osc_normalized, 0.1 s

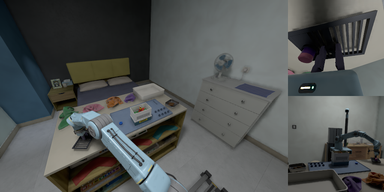R 689 286 54, 0 0 -100, -85 52 0, 25. Base. Camera 18 138 729, 74 -44 -50, -51 -86 0

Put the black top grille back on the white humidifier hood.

[-0.003, -0.102, 0.063, 0.001, 0.000, -0.039, 1.00, 0.000, 0.000, 0.000]
